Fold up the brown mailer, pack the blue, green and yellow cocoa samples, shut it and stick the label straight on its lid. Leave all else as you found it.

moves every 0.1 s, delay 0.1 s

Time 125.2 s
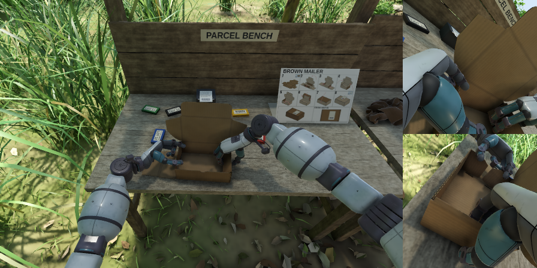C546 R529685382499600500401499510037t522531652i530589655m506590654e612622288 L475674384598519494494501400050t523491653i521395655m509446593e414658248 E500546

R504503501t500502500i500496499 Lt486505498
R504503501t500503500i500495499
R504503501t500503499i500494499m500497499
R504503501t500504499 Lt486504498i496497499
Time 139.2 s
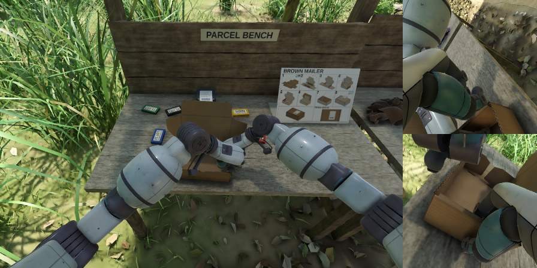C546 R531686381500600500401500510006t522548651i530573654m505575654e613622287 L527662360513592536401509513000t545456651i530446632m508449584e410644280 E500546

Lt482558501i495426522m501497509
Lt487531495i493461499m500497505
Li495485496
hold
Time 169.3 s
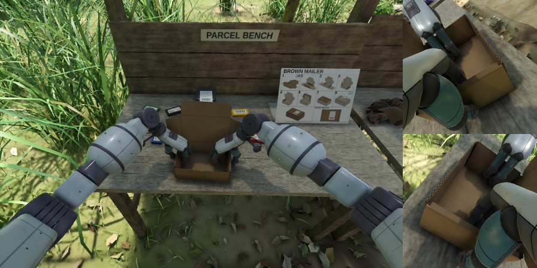C546 R526687382510600498401510510050t521523653i530593655m506593654e609621292 L471687385500600500400500510009t522453651i529425654m506424654e397629293 E500546

R504485498
R504474495i500499499 Lt503478491i500521492m501511495
R503464493
R503462492
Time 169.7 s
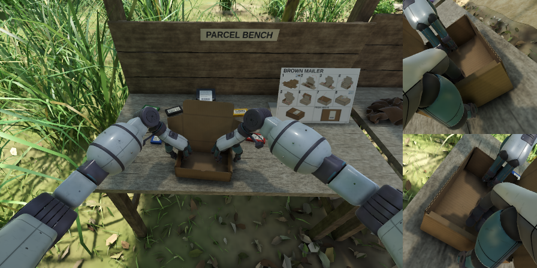C546 R527677380512599499401512510050t521523653i530593655m506593654e612618292 L471686386500600500401500510006t522451650i529426654m506425654e397629293 E500546

R504460493
R500462494500500500500
R483473491503499502500
R464487488506499504500
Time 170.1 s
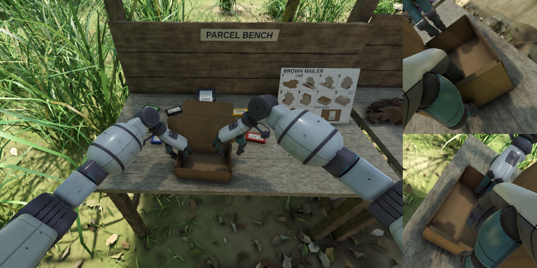C546 R526662378511599502401511510050t521523653i530593654m506593654e616614292 L471687386500600500400500510006t522451650i529426654m506425654e397629293 E500546

R451497486509499505500
R448500487510499505500
R447501487510499505500
R447502487510499505500
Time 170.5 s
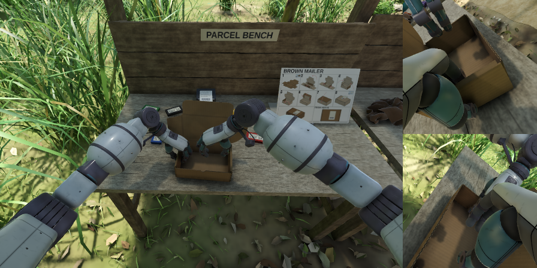C546 R508660374505599513401504510050t521523653i530593654m506593654e613618291 L471687385500600500400501510006t522451650i529426654m506425654e397629293 E500546

R447502487511499505500 L500501499
R447502487511499505500
R447503486511498505500
R449502488510499505500
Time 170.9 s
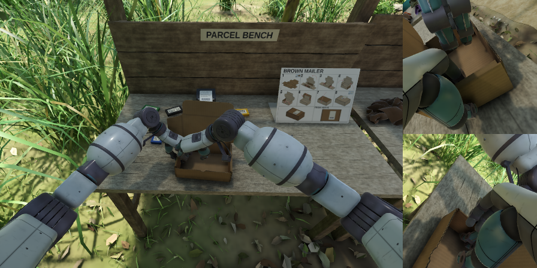C546 R484661369498596529400496508050t521523653i530593654m506593654e601628290 L471687385500600500400500510006t522451650i529426654m506425654e397629293 E500546

R457502490509499504500
R467502491507499504500
R482501495
R494501498
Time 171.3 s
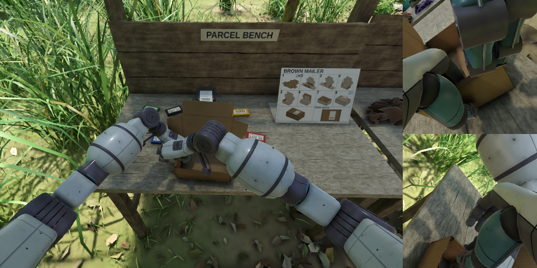C546 R470661366493592538401490506050t521523653i530593654m506593654e594633289 L471687385500600500400501510005t522451650i529426654m506425654e397629293 E500546

hold
hold
hold
hold
hold
